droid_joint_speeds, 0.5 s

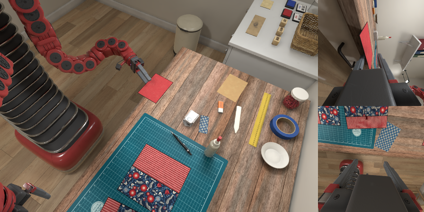R joints -29 37 29 5 -21 -40 -37, 630 -334 184, 0 0 -100, 0 -100 0, 80. L joints 66 0 -13 27 58 -33 15, 578 315 13, 91 -40 -14, 13 -5 99, 40. Torso joints 522. Camera 915 -221 785, -24 48 -84, 86 51 4

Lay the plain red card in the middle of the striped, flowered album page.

[0.00, 0.00, 0.00, 0.00, 0.00, 0.00, 0.00, 0.00, 0.00, 0.00, 0.00, 0.00, 0.00, 0.00, 0.00, 1.00, 0.000]
